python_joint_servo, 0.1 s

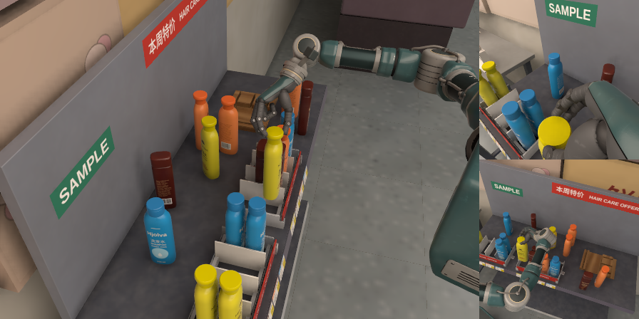R joints 64 57 -65 79 124 -71 -18, 540 -185 304, -44 45 -77, 73 68 -2, 35, tips 15 23 124, 23 75 125, 6 73 125, -10 43 56, -22 42 51. Torso joints 879. Base. Camera 119 600 975, 42 -63 -65, -83 -56 1
arm.servo_j([1.124, 0.988, -1.131, 1.387, 2.159, -1.231, -0.313])
arm.gripper.move(0.035)
arm.move_thumb(0.015, 0.023, 0.124)
arm.move_index(0.023, 0.075, 0.125)
arm.move_middle(0.006, 0.073, 0.125)
arm.move_ring(-0.010, 0.043, 0.056)
arm.move_little(-0.022, 0.042, 0.051)
torso.move(0.879)
base.move(0.000, 0.000, 0.000)

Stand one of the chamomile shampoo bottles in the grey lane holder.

arm.servo_j([1.119, 0.983, -1.131, 1.376, 2.158, -1.232, -0.323])
arm.gripper.move(0.021)
arm.move_thumb(0.018, 0.044, 0.118)
arm.move_index(0.022, 0.062, 0.122)
arm.move_middle(0.006, 0.064, 0.122)
arm.move_ring(-0.011, 0.043, 0.056)
